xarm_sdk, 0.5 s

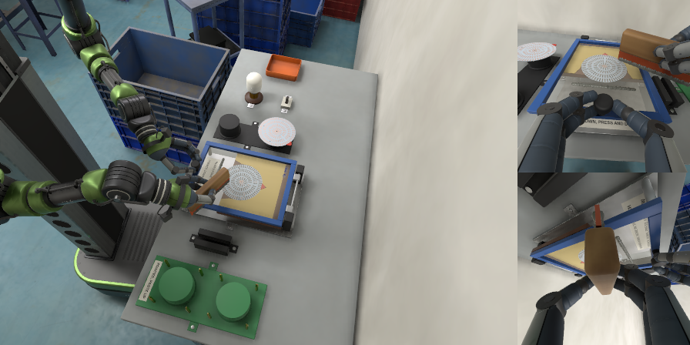R 445 -110 968, 44 56 -70, -83 55 -9, 15, tips 0 -16 144, 12 17 145, -12 17 146. L 378 -2 920, 86 -13 -49, -15 -99 0, 17, tips 0 19 145, 12 -17 146, -12 -14 145. Base. Camera 611 -550 1761, -3 54 -84, 99 10 3
right.set_servo_cartesian([445.2, -109.9, 968.4, -173.0, 45.4, -118.5])
right.set_gripper_position(104)
right.move_thumb(0.0, -15.7, 144.4)
right.move_index(11.5, 16.8, 145.4)
right.move_middle(-11.5, 16.7, 145.9)
left.set_servo_cartesian([377.6, -1.9, 920.5, 179.7, -60.8, -8.5])
left.set_gripper_position(117)
left.move_thumb(0.0, 18.7, 144.8)
left.move_index(11.5, -17.3, 146.1)
left.move_middle(-11.5, -14.2, 145.4)
base.move(0.0, 0.0, 0.0)

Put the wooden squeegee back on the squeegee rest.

right.set_servo_cartesian([448.0, -165.0, 965.5, -177.0, 45.9, -144.5])
right.set_gripper_position(4)
right.move_thumb(0.0, 11.2, 131.0)
right.move_index(11.5, -7.8, 132.8)
right.move_middle(-11.5, -8.5, 133.4)
left.set_servo_cartesian([377.2, -1.3, 916.4, 179.9, -60.0, -8.6])
left.set_gripper_position(14)
left.move_thumb(0.0, 3.0, 138.7)
left.move_index(11.5, -6.4, 142.2)
left.move_middle(-11.5, -4.1, 141.4)
base.move(0.2, 0.0, 0.0)
